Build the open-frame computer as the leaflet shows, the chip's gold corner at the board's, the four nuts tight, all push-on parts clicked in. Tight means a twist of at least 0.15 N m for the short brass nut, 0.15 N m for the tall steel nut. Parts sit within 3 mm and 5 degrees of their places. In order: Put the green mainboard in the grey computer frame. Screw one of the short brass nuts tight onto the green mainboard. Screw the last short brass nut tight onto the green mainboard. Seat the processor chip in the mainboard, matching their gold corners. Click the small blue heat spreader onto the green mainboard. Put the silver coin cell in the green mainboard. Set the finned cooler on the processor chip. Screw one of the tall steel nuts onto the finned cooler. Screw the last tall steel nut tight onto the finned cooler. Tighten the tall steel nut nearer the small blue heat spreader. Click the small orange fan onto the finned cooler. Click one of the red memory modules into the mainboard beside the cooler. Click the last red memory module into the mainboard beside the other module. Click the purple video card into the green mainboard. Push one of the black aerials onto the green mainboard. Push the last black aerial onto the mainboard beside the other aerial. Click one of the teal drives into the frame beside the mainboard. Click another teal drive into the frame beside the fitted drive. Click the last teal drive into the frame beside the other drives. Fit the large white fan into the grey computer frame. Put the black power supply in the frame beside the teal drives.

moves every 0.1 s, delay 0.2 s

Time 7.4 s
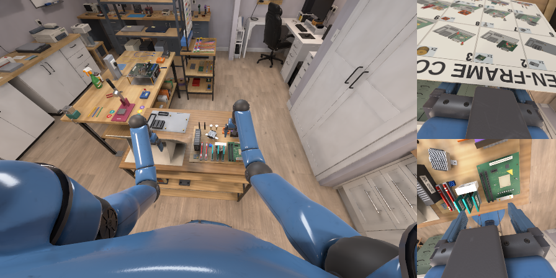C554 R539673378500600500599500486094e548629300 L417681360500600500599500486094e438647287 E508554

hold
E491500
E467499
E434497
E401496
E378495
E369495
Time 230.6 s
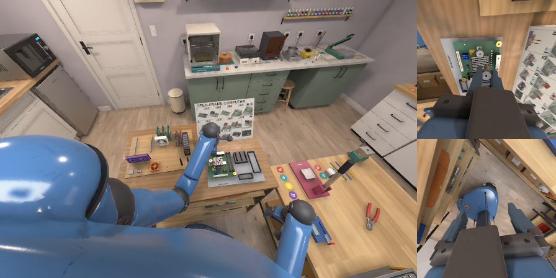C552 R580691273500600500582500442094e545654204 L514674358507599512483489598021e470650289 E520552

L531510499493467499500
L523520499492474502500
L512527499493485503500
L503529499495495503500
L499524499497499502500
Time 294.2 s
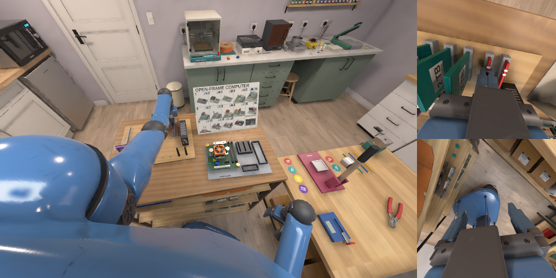C552 R580691273500600500582500442094e546653204 L438677419500600500598500518005e446608340 E520552

R500480500e500479500 L500478500e500479500
R500483499e500481500 L500482499e499481500
R500489499e500488500 L500489500e500488500
R500496500
hold
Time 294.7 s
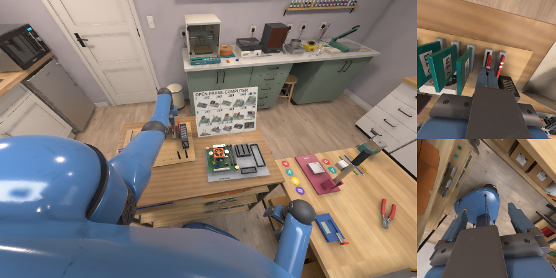C552 R579691273500600500582500442094e545653204 L438677419500600500598500518005e446608341 E520552

hold
hold
hold
L503494497
L507488495
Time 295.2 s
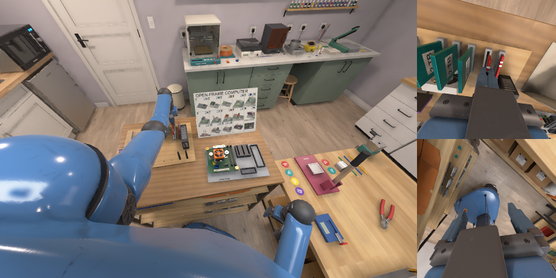C552 R580691273500600500582500442094e546654204 L438676419500600500598500518005e446608341 E520552

L514478492
L521469489500501500500
L529468483
L537472479500501500500
L542481478503501499500
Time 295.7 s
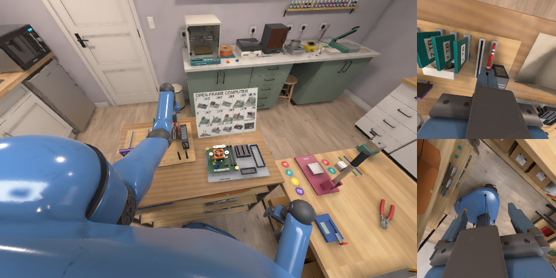C552 R580691273500600500582500442094e546654204 L450662413500600501598500517005e451618335 E520552

L545490477507501499500
R500500500 L546496476508501499500
L547497476508501498500
L547498476507501497500
L547498476506501497500
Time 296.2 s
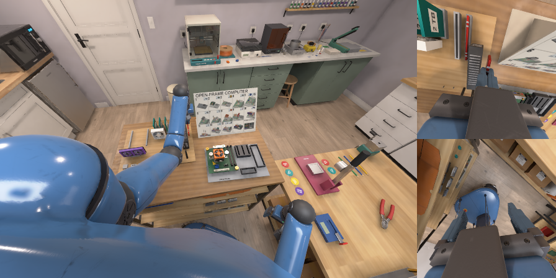C552 R580691273500600500582500442094e546654204 L475658400502599515599496515005e462632321 E520552

L548497476505501497500
L547497475503501497500
L547498475502501496500
L547498475501501496500
L547497475500502497500
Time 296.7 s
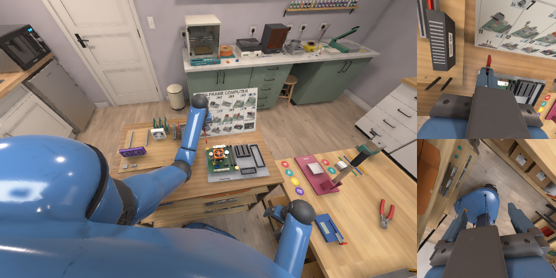C552 R580691273500600500582500442094e545654204 L499657388508597522599489513005e471640310 E520552

L546497474500502497500
L546498474499501497500
L545500475498501497500
L537507479498501499500
L527517484496501501500
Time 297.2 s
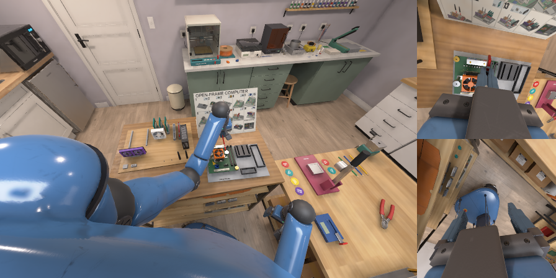C552 R580691273500600500582500442094e546654204 L525656373513597521598484511005e481641304 E520552

L515526490494501503500
L504531495492500504500
L499531497491500506500
L498527498491500507500
L498519498492500506500
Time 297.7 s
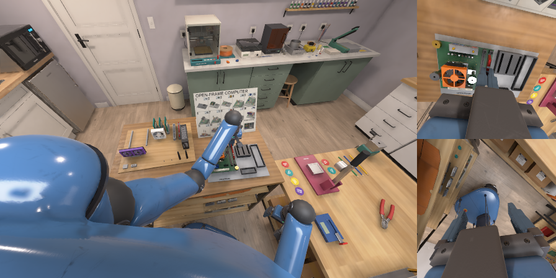C552 R580691273500600500582500442094e546654204 L532672368505600507599495511005e485640303 E520552

L499511498495500503500
L499505499498500501500
hold
hold
hold
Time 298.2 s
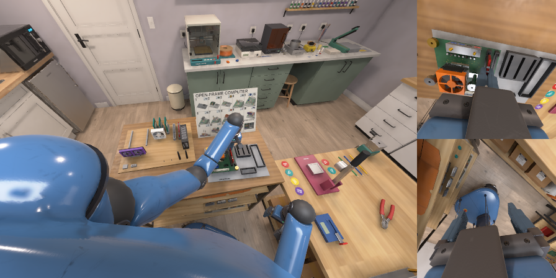C552 R580691273500600500582500442094e546654204 L532676367500600500599500512005e486638305 E520552

L500503500
L501506499
L501506499
L500504500
L499504500
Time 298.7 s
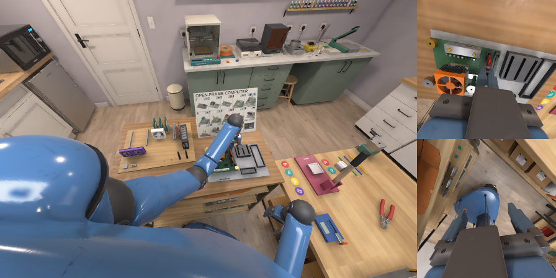C552 R580691273500600500582500442094e545654204 L532678367500600500599500512005e486638304 E520552

L499504500
L500503500
L500503499
L500505499
L500505499
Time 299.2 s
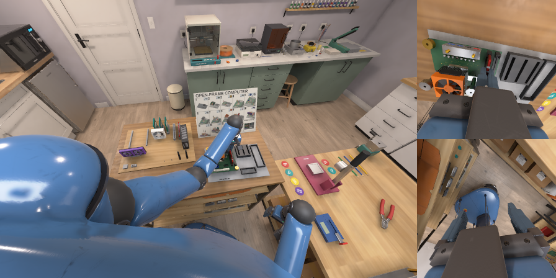C552 R580691273500600500582500442094e546654204 L532680367500600500599500512005e486638304 E520552

L500504499
hold
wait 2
L500503499
L500506499
L500508499
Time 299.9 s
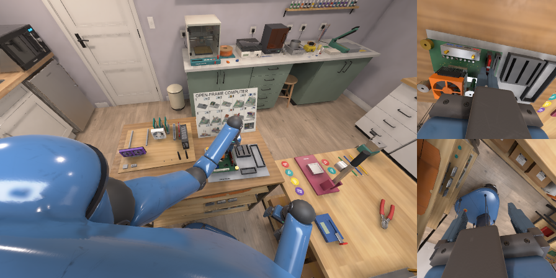C552 R580691273500600500582500442094e546654204 L532681367500600500599500512005e486638304 E520552

L500511499
L500513499
L500513499
L500512499
L500511499
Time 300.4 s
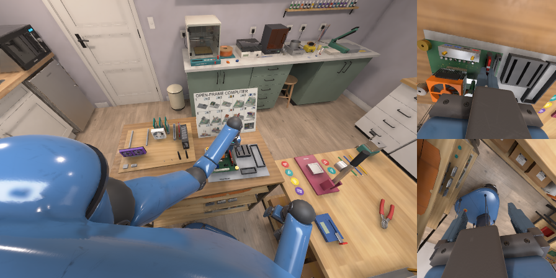C552 R580691274500600500582500442094e546654205 L532683368500600501599499512005e486639305 E520552

L500506499
L500501499
L500498499
L500497499
hold
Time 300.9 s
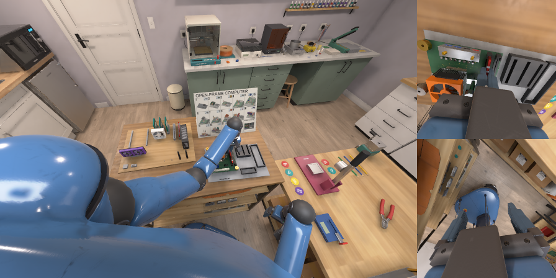C552 R579691273500600500582500442094e545654204 L532683367500600501599500512005e485639303 E520552

hold
hold
L500499499
L500501499499500500511
hold
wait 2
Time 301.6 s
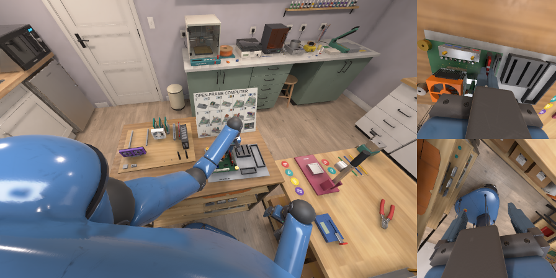C552 R580691273500600500582500442094e546654204 L532683367500600501599500512007e485639304 E520552

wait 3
L500500500
hold
hold
L500493500
L500485500
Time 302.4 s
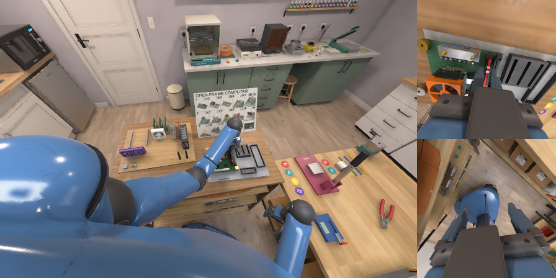C552 R580691273500600500582500442094e545654204 L532683367500600500599500512016e485639304 E520552

L501476501503500498500
L500469501505500496503
L495470503505500496500
L489475508504500498500
L478486514
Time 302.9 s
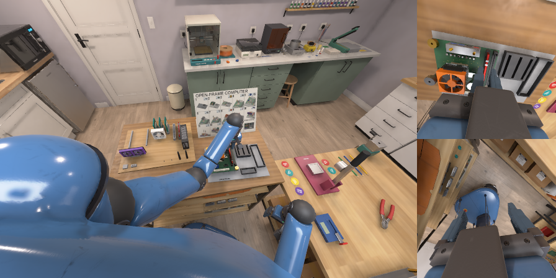C552 R579691273500600500582500442094e545654204 L532671368504600505599495512016e485639304 E520552

L467495520501500500500
L459500524500499501500
L455500527
L453500527500499501500
L453501526499499502500
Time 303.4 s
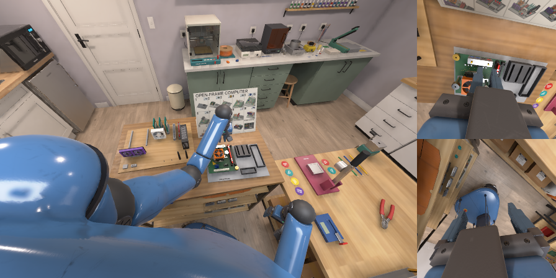C552 R580691273500600500582500442094e545654204 L515666378505600508599494512019e477639309 E520552

L453501526498499502500
L453501526497499502500
L453501526496499502500
L453500526495499502500
L454500526497499502500
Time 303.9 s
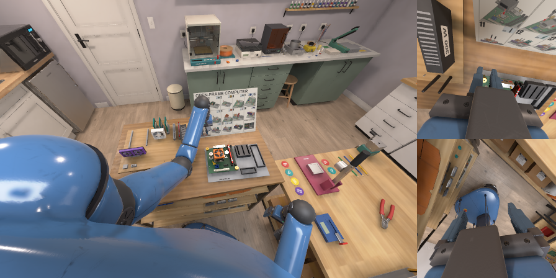C552 R580691273500600500582500442094e545654204 L489667393502600504599498514019e468634319 E520552

L454500527499499501500
L454500527500499500500
L455500526501499500500
L457501524501499501500
L462503522
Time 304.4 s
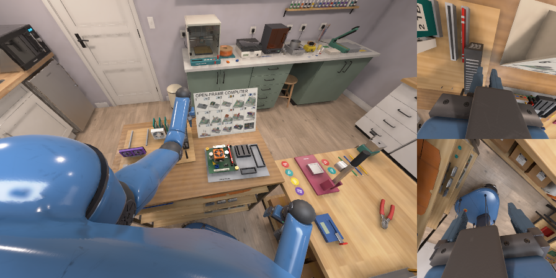C552 R580691273500600500582500442094e545654204 L463667408500600499599500516019e457623331 E520552

L475505515500499500500
L487506508
L496504503
L500501501
hold
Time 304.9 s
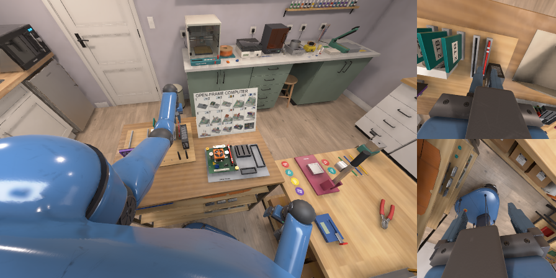C552 R580691273500600500582500442094e546654204 L448670416500600499598500518019e451614337 E520552

hold
L500505500
L500512500
L500519499
L500524499
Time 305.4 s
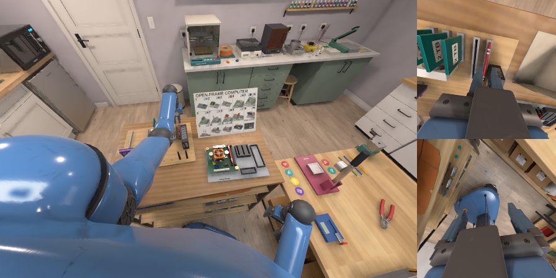C552 R580691273500600500582500442094e546654204 L448673417500600499598500517019e451615337 E520552

L500524500
L500521500
L500517500
L500512500
L500506500
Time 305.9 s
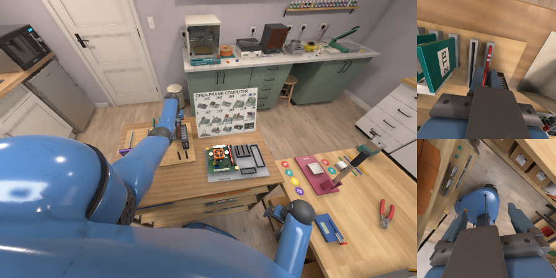C552 R580691273500600500582500442094e546654204 L448684416500600499598500518019e451613338 E520552

hold
hold
L500499499500500500481
hold
L500500500
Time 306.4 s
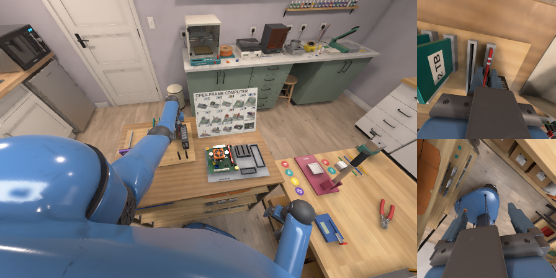C552 R580691273500600500582500442094e546654204 L448686416500600500598500518019e451613338 E520552

hold
hold
hold
hold
hold
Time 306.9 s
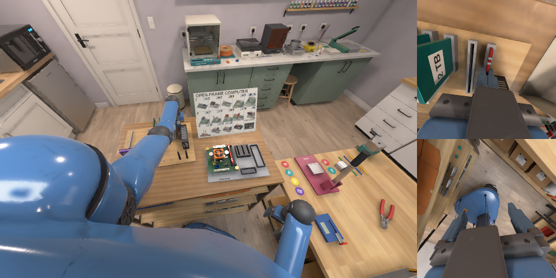C552 R580691273500600500582500442094e546654204 L448686416500600499598500518005e451613338 E520552

R500498500 L501498500
R500493500e500493500 L501492500e500495499
R500485500e500484500 L501485500e500487499
R500479499e500480500 L500479500e500482499
R500476499e500481501 L500475499e500484498
R500478499e500481501 L500477499e500484498
R500481500e500481500 L500481500e500482499
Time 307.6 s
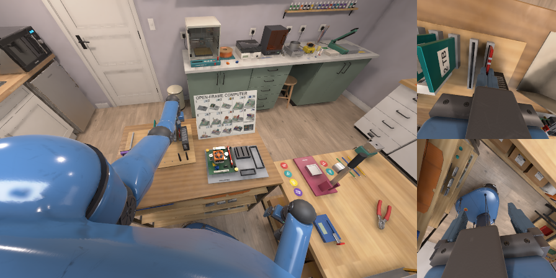C552 R579690273500600500582500442094e546653204 L448685416500600500598500517005e451613337 E520552

R500482500e500481500 L500482500e500481500
R500482500e500481500 L500482500e500481500
R500481500e500481500 L500481500e500482499
R500481500e500481500 L500480500e500482499
R500482500e500481500 L500481499e500482500
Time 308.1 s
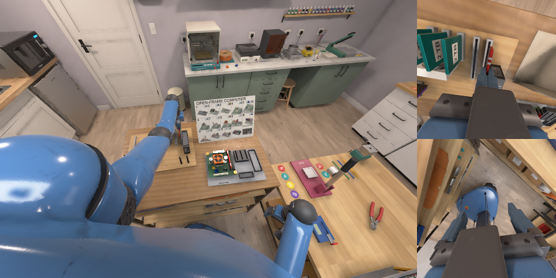C552 R580689273500600500582500442094e546654204 L448685416500600500598500518005e451614337 E520552

R500483500e500481499 L500482500e500481500
R500486500e499480498 L500487500e500480501
Re499486498 L500493500e500485501
hold
hold
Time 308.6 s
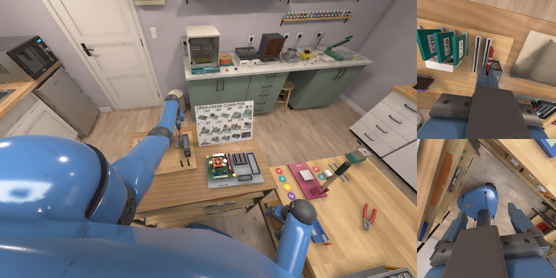C552 R580691273500600500582500442094e546653204 L448686416500600500598500518005e451613338 E520552

hold
hold
L505499497
L512499493
R500499499 L523500486
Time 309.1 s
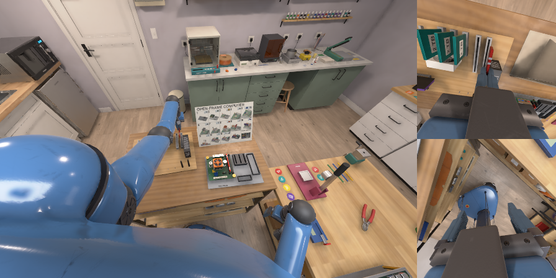C552 R580692273500600500582500442094e546654204 L449686416500600500598500518005e451614337 E520552

L532499480
L539499476500501500500
L543499474
L545500473500501500500
L544500474
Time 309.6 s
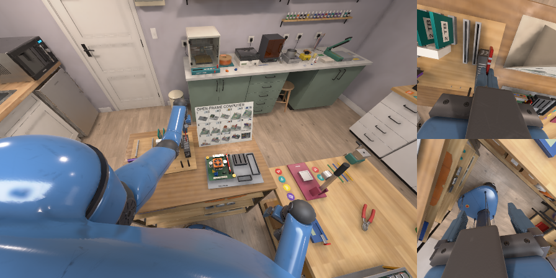C552 R579691273500600500582500442094e545654204 L467686405500600500599500517005e460629325 E520552

L544500474500501500500
L544500474
L544500473499501499500
L544499474
L545499474500501500500
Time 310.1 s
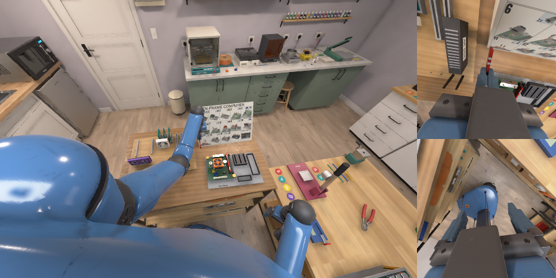C552 R579691273500600500582500442094e546654204 L492686390500600500599500515005e470637314 E520552

L545499473500501500500
L544500473
L544500474499501500500
L544501474
L543503474500501499500
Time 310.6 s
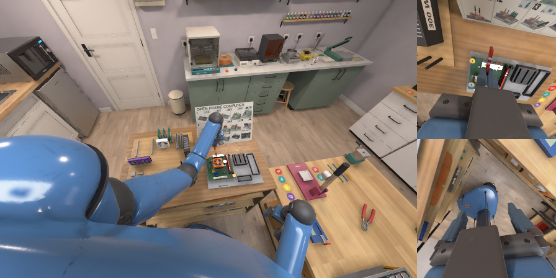C552 R579691273500600500582500442094e545654204 L514686377500600500599500514005e479640306 E520552

L539511477
L533520481500501500500
L522527487
L511531493
L504526498
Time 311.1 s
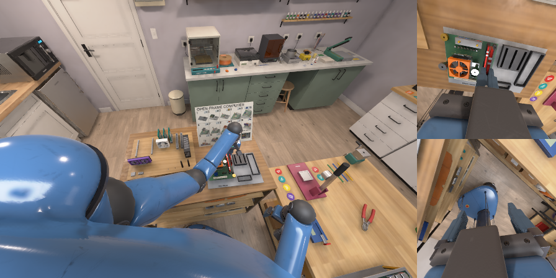C552 R579691273500600500582500442094e545654204 L536693364499600500599501512005e487639302 E520552

L501517500
L500507500
hold
hold
hold
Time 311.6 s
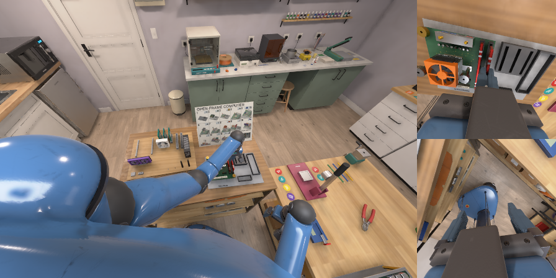C552 R580691273500600500582500442094e546654204 L538703363500600500599500512005e487639301 E520552

L500504500
L499507501
L499506501
L500504500
L500503500
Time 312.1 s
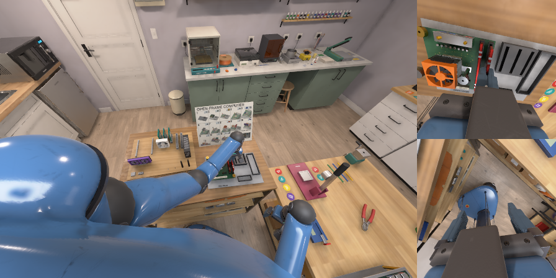C552 R579691273500600500582500442094e545654204 L537705363500600500599500512005e487639302 E520552

L500503499
L500503500
L500504499
L500505499
L500505499
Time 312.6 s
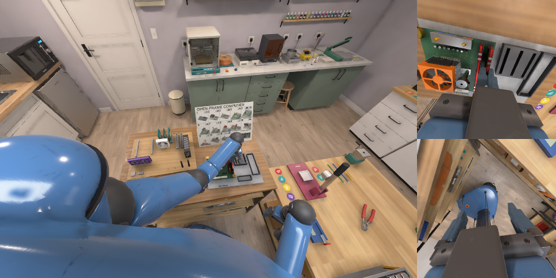C552 R579691273500600500582500442094e546654204 L537707364500600500599500512005e488639302 E520552

L500504499
hold
hold
L500503499
L500506499
L500509499
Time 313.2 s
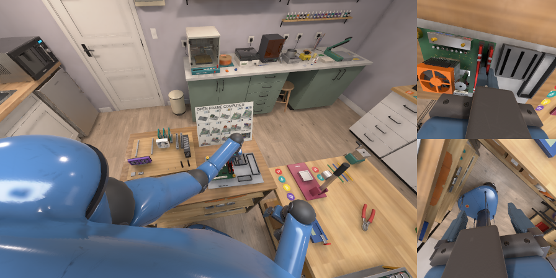C552 R580691273500600500582500442094e546654204 L538708364500600500599500512005e488639302 E520552

L500511499
L500513499
L500513499
L499512499
L499511499
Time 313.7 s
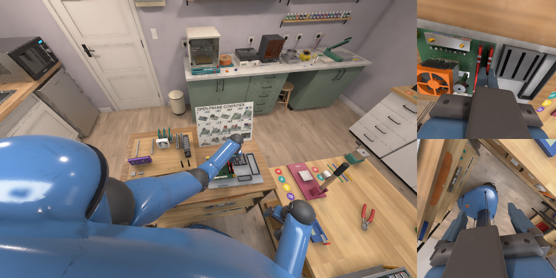C552 R580691274500600500582500442094e546654205 L538710364500600500599500512005e489638304 E520552

L499506499
L500501499
L500499499
L500497499
hold
